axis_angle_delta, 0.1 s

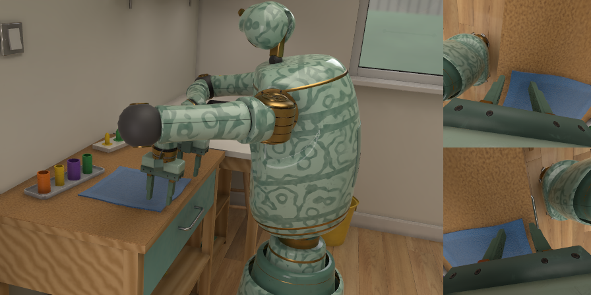R 378 -81 798, 7 -1 -100, -99 11 -7, 48. L 401 148 798, 8 -1 -100, 99 -12 8, 48. Base. Camera 56 1313 1361, 14 -94 -32, -98 -18 7

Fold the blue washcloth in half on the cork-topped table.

right position: 0.1 0.0 -1.8; rotation: 0.59 -0.81 0.02 0.3
left position: 0.0 -0.1 -1.9; rotation: -0.65 -0.75 -0.15 0.3
base: 0.0 0.0 0.0
